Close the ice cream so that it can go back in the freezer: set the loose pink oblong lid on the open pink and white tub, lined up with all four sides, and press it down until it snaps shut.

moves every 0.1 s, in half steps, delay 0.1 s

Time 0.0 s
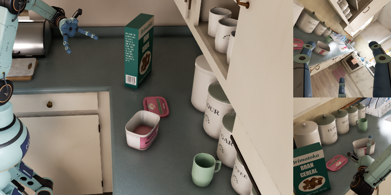C533 R434653605561507421426471440142t500418647i571541647m429541647e371605582

hold
Rt500498499i502501499m498501499
Rt500490495i509505495m491505495
Rt500481488i518510489m482510489
Rt500477483i521512484m479512484
Rt500481485i517510486m483510486
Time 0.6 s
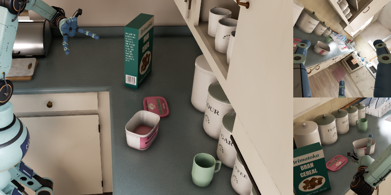C533 R434653605561507421426471440142t500405639i582547640m418547640e371605582

Rt500490491
hold
hold
R502502499501500502500t500501500i499500500m501500500
R511514496505502509500t500512510i489494508m511494508
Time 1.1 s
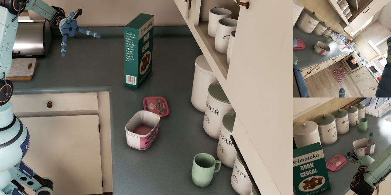C533 R434653605561507421426471440142t500391627i595555629m405555629e371605582

R524526493512504516500
R539544491520508526500t500511509i489494508m511493508
R549558488528510532500t500506505i492495506m508495506
R555566487535510533500t500506504
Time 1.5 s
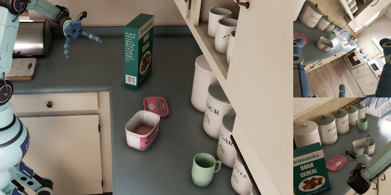C533 R439659604557520420427468440142t500402637i585549637m415549637e373605582

R555566487540512532500t500506502i492495504m507496504
R553564488542512529500t500501500i499500500m501500500
R552564490545514525500t500505503i493496504m507496504
R552560493547514521500t500510505i487493506m513493506
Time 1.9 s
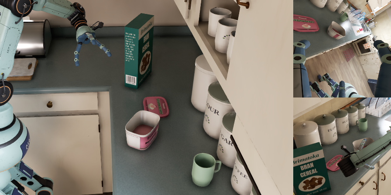C533 R450674601540554426429468438142t500409640i577545641m422545641e379606580

R554560494550514515500t500514506i482489508m518489508
R551552496550512506500t500496498i506503497m494503497
R549546497549510497500
R542536496546502483500
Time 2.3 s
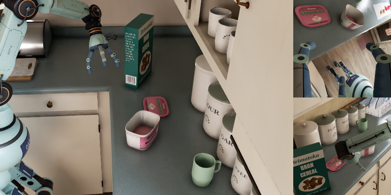C533 R461688600526581447424482437140t500418645i566538647m434538647e384608577

R533530497541496471500
R534528499542498469500
R543532498545506474500
R556534497547514482500
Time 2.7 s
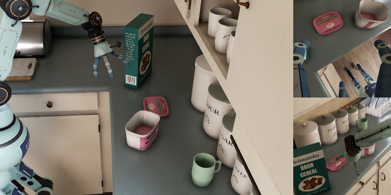C533 R470696600540588474424516437142t500408641i579546641m421546641e381604569

R564534495548518486500
R574536492546524492500
R584538488545528497500
R597542483539530500500
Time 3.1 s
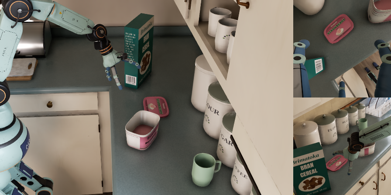C533 R484703599547588498419542459142t500408640i579546641m420546641e385606567

R599544479531530505500
R588546481518528522500
R574548485504520539500
R561556490497512546500
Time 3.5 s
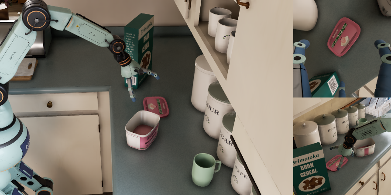C533 R505712595542590507410543488142t500408641i579546641m420546641e403616568

R549560492494506545500
R531556494491502540500
R518542494493502532500
R510528497494500522500
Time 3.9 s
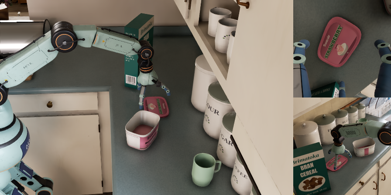C533 R514725593509600502401510493142t500408641i579546641m420546641e425641572

R505520497497500515500
R503510501
hold
hold
